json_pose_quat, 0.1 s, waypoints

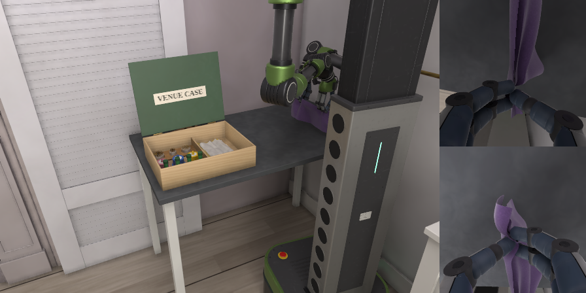R 435 -65 156, 0 0 -100, 26 -97 0, 0, tips 0 -5 142, 12 6 144, -12 6 144. L 285 -104 155, 0 1 -100, 26 -97 -1, 0, tips 0 5 142, 12 -6 144, -12 -6 144. Base. Camera -926 726 715, 86 -23 -46, -28 -96 -4
{"right": {"position": [0.435, -0.065, 0.156], "rotation": [0.001, -0.992, -0.129, -0.002], "gripper": 0.000, "thumb": [0.000, -0.005, 0.142], "index": [0.012, 0.006, 0.144], "middle": [-0.012, 0.006, 0.144]}, "left": {"position": [0.285, -0.104, 0.155], "rotation": [0.003, -0.991, -0.130, -0.002], "gripper": 0.000, "thumb": [0.000, 0.005, 0.142], "index": [0.012, -0.006, 0.144], "middle": [-0.012, -0.006, 0.144]}, "base": [0.000, 0.000, 0.000]}

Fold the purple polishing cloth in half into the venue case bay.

{"right": {"position": [0.435, -0.062, 0.156], "rotation": [-0.003, -0.991, -0.130, -0.001], "thumb": [0.000, 0.017, 0.128], "index": [0.012, -0.012, 0.134], "middle": [-0.012, -0.012, 0.134]}, "left": {"position": [0.285, -0.101, 0.155], "rotation": [0.004, -0.991, -0.134, 0.001], "thumb": [0.000, -0.015, 0.129], "index": [0.012, 0.011, 0.136], "middle": [-0.012, 0.011, 0.136]}, "base": [0.005, 0.045, 0.106]}
